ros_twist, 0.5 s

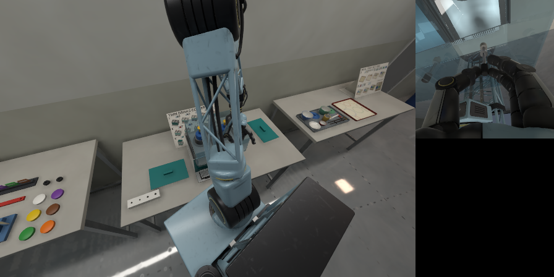R 306 -295 334, -31 12 -94, -60 -80 9, 13, tips 0 -20 176, 30 13 176, 0 17 178, -30 99 174. Base. Camera 0 156 993, 49 -39 -78, -62 -79 0

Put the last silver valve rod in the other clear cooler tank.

twist: {linear: {x: -0.003, y: -0.008, z: -0.016}, angular: {x: 0.06, y: -0.02, z: 0.00}}
gripper: {position: 0.000}
thumb: {thumb_x: 0.000, thumb_y: 0.000, thumb_z: 0.000}
index: {index_x: 0.000, index_y: 0.000, index_z: 0.000}
middle: {middle_x: 0.000, middle_y: 0.000, middle_z: 0.000}
ring: {ring_x: 0.000, ring_y: 0.000, ring_z: 0.000}
cmd_vel: {linear: {x: 0.000, y: 0.000}, angular: {z: 0.000}}
